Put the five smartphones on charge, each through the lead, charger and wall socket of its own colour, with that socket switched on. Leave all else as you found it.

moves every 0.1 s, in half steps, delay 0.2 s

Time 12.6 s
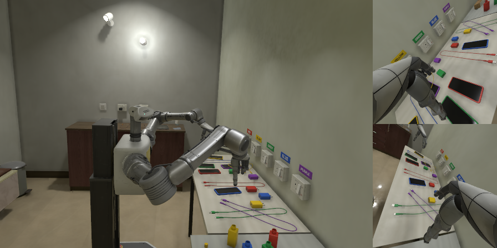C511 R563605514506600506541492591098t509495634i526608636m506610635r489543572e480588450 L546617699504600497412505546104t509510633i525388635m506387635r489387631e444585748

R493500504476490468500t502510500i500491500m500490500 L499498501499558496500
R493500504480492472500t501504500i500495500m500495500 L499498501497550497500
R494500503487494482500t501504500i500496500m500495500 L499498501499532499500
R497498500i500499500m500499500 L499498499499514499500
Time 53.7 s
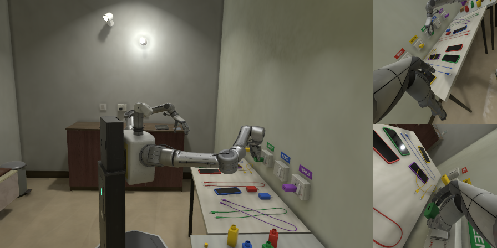C511 R620625651534594505488499599051t513518633i526586635m507585635r489546562e557602557 L492617772507600496415509552104t509510633i525388635m506387635r489387631e385591779

R474518405t500498500i499502500r500499504
R480530389r500500503
R483534383500502503500i500498500
R483532380i500498500
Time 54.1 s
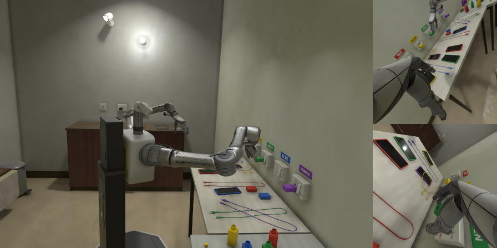C511 R613627636535594505488499599067t512510633i526594635m507592635r489543570e550601539 L492617772508600496415509552104t509510633i525388635m506387635r489387631e384590779

R483532380
R482532382
R482532382
R482532384
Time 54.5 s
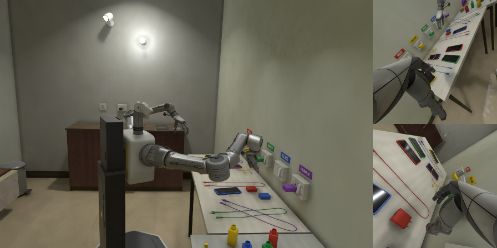C511 R610634611534594505489499599066t512510633i526592635m507592635r489544571e536598520 L492617772508600496415509552104t509510633i525388635m506387635r489387631e385590779

R482532384
R483532383499502501500
R483532383
R482530387
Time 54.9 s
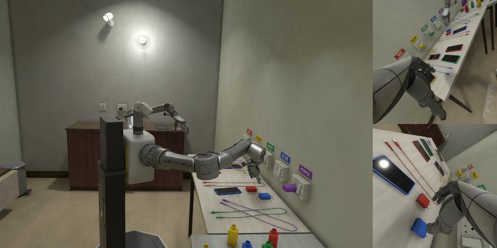C511 R606641586534594505489499599066t512510633i526592635m507592635r489544571e522589509 L492617772507600496415509552104t509510633i525388635m506387635r489387631e385590779

R485526403
R488520424497500500500
R492510459
R495500486
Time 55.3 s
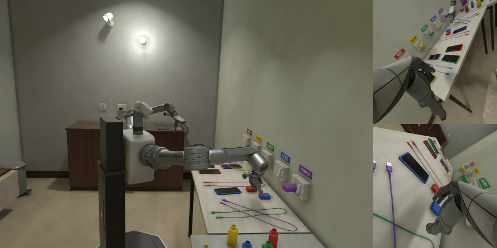C511 R603647564534594505489499599066t512510633i525592635m507592635r489544571e513580506 L492617772507600496415509552104t509510633i525388635m506387635r489387631e385590779

hold
hold
hold
hold
R499498501
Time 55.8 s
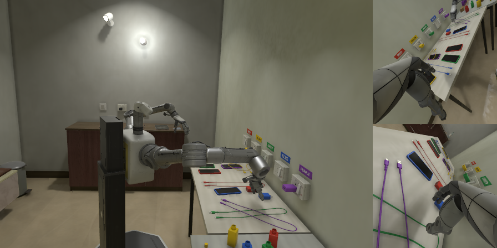C511 R603648561534594504489500599066t512510633i525592635m507592635r489544571e512579506 L492617772507600496415509552104t509510633i525388635m506387635r489387631e385590779

R497500503
hold
hold
hold
B501503500
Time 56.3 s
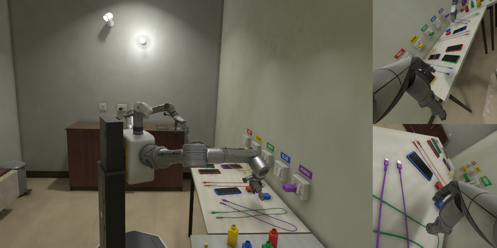C511 R603648561534594503489500599066t512510633i525592635m507592635r489544571e512579506 L492617772507600496415509552104t509510633i525388635m506387635r489387631e385590779

B506512500
B512526500
B517538500
B521548500
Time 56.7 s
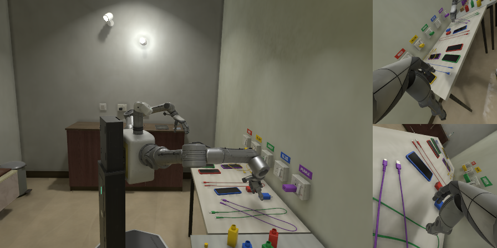C511 R603649566534594504489499599066t512510633i525592635m507592635r489544571e512580512 L492616776507600497415508552104t509510633i525388635m506387635r489387631e385590785

B524554500
B525556500
B524554500
B521548500
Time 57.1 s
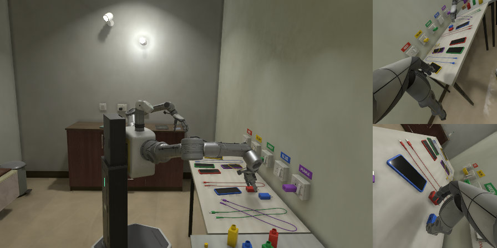C511 R600648591534594503489500599066t512510633i525592635m507592635r489544571e510579536 L490617801507600496415509552104t509510633i525388635m506387635r489387631e382590809

R497498497 B518540500
B513528501
B507515500
hold
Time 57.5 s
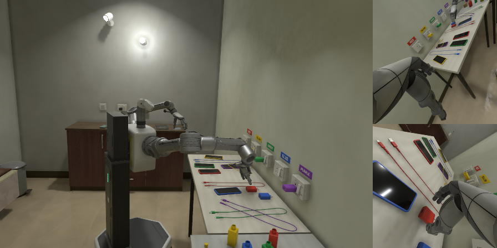C511 R599648611534594503489501599066t512510633i525592635m507592635r489544571e508579555 L488617821508600495415509552104t509510633i525388635m506387635r489387631e381590827

hold
hold
hold
hold
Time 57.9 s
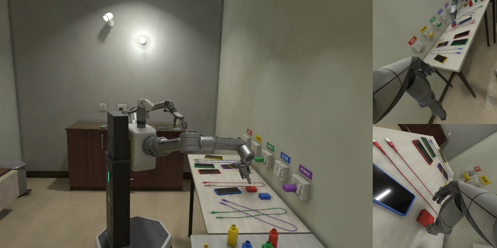C511 R599648610534594504489500599066t512510633i525592635m507592635r489544571e508579556 L488617821507600496415508552104t509510633i525388635m506387635r489387631e381590829

hold
hold
R499500499
R504508499
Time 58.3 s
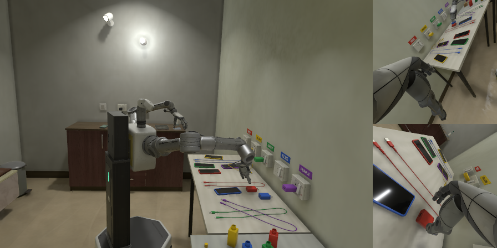C511 R599648611534594503489500599066t512510633i525592635m507592635r489544571e508579556 L488617821507600496415509552104t509510633i525388635m506387635r489387631e381590829

R510518499
R516534499
R520544498
R518548500
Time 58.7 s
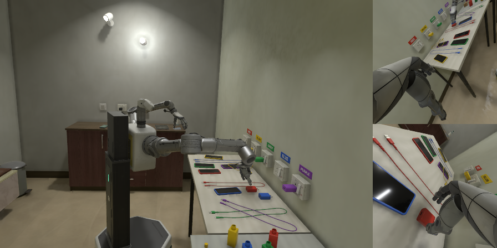C511 R601652611534594504489500599066t512510633i525592635m507592635r489544571e511583556 L488617821507600496415509552104t509510633i525388635m506387635r489387631e381590829

R516542499
R510532502
R506520500
R501510501
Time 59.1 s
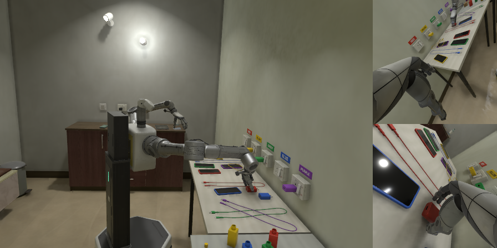C511 R605662611534594504489500599066t512510633i525592635m507592635r489544571e515591556 L488617821507600496415509552104t509510633i525388635m506387635r489387631e381590829

hold
R499502499t500500501
Ri500500501
Rt500503500i500497500m500498500
Rt501505500i500494500m500495500
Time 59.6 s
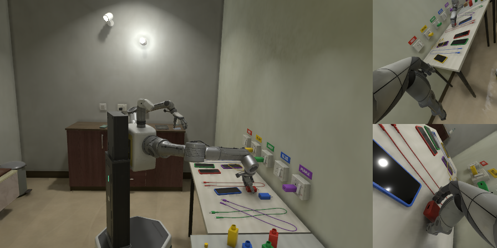C511 R605663611534594504489500599066t512510634i525592635m507592635r489544571e515592556 L488617821507600496415509552104t509510633i525388635m506387635r489387631e381590829

Ri500495500
Rt501504500i500494500m500495500
Rt501504500m500495500
Rm500495500
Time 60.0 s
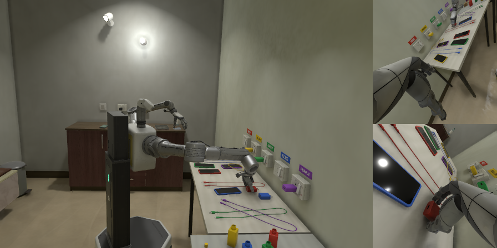C511 R605663611534594504489499599057t513515634i525590635m507587635r489544571e515592556 L488617821507600496415509552104t509510633i525388635m506387635r489387631e381590829

Rt501503500i500495500m500495500
Rt501503500m500495500
Rt501503500i501495500m500495500
Rt501503500m500495500
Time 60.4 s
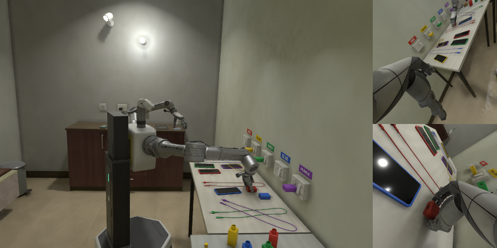C511 R605663611534594504489499599049t513519634i525588635m507580635r489544571e515592556 L488617821507600496415509552104t509510633i525388635m506387635r489387631e381590829

Rt500499500m499500500
Ri500495500m500501500
hold
hold
Ri500495500
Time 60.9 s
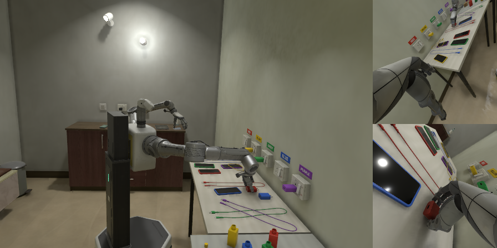C511 R605663611534594504490499599048t513519634i525587635m507579636r489544571e515592556 L488617821507600496415509552104t509510633i525388635m506387635r489387631e381590829

hold
hold
Ri501495500
hold
hold
Ri500495500
hold
hold
Ri500495500
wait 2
Ri500494500
hold
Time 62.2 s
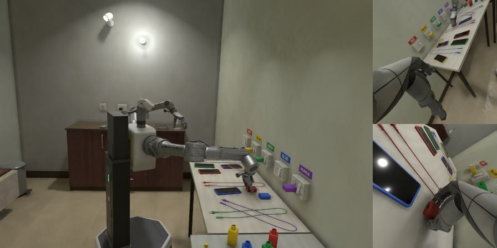C511 R605663611534594504489499599045t513519634i525581636m507579636r489544571e515592556 L488617821507600496415509552104t509510633i525388635m506387635r489387631e381590829

hold
Ri501494499
Ri501494499
Ri500494500
Ri500495500
Ri500495500
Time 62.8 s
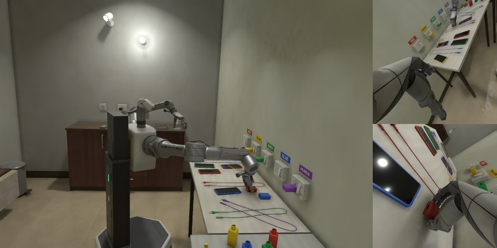C511 R605663611534594504490499599044t513519634i525578636m507579636r489544571e515592556 L488617821507600496415509552104t509510633i525388635m506387635r489387631e381590829

Ri500496500
Rt501517498i499490498m499492498r500500499
Rt503533491i498482495m499484494r500500497
Rt505544484i498475492m499479492
Rt504543484i498476492r500500497
